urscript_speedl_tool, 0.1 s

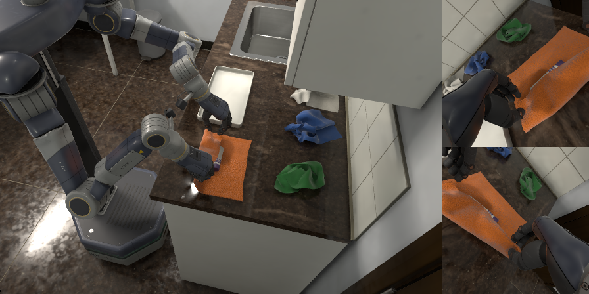R -44 781 507, -8 100 -1, 100 8 4, 1, tips 16 42 122, 23 58 125, 6 58 124, -10 43 56, -22 41 51. L 7 788 697, -4 100 0, -96 -4 28, 19, tips 15 -30 124, 21 -64 125, 4 -64 125, -13 -64 122, -28 -66 109. Base. Camera 1761, 3 79 62, 100 -3 0

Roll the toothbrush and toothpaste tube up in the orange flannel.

speedl(in_tool([0.012, -0.044, -0.003, -0.24, -0.02, 0.00]), a=5) # right
rq_move(255) # right
set_thumb([0.000, 0.000, 0.000]) # right
set_index([0.000, 0.000, 0.000]) # right
set_middle([0.000, 0.000, 0.000]) # right
set_ring([0.000, 0.000, 0.000]) # right
set_little([0.000, 0.000, 0.000]) # right
speedl(in_tool([0.005, -0.019, -0.008, 0.09, 0.00, 0.12]), a=5) # left
rq_move(184) # left
set_thumb([0.000, 0.012, 0.000]) # left
set_index([0.000, -0.012, 0.000]) # left
set_middle([0.000, -0.011, 0.000]) # left
set_ring([0.001, -0.017, -0.001]) # left
set_little([0.000, -0.013, 0.000]) # left
set_base([0.000, 0.000, 0.00])
